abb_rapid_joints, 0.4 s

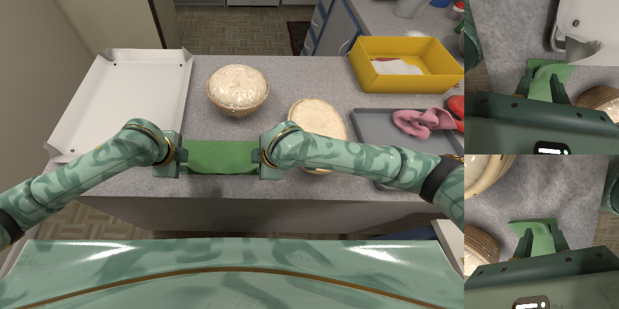R joints 48 33 -77 123 69 -110 27, 367 -83 44, 32 10 -94, -95 2 -32, 35. L joints 29 40 -54 127 67 -107 4, 371 141 43, 31 -16 -94, 95 -3 32, 35. Torso joints 428. Base. Head 0 60. Camera 104 0 548, 50 0 -87, 0 -100 0
T_ROB_R: MoveAbsJ [48.2,32.7,-76.9,123.0,68.8,-109.6,27.3], vmax, fine, tool0;
T_ROB_R: g_MoveTo 35.4;
T_ROB_L: MoveAbsJ [29.3,39.6,-53.5,126.7,67.4,-107.3,4.5], vmax, fine, tool0;
T_ROB_L: g_MoveTo 34.9;
Set_torso [427.7];
Set_base [0.0,0.0,0.0];
Set_head [0.1,60.1];

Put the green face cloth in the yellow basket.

T_ROB_R: MoveAbsJ [56.8,29.6,-74.4,119.0,91.1,-117.5,31.3], vmax, fine, tool0;
T_ROB_R: g_MoveTo 39.9;
T_ROB_L: MoveAbsJ [40.6,38.3,-53.9,123.1,91.4,-119.8,13.3], vmax, fine, tool0;
T_ROB_L: g_MoveTo 39.4;
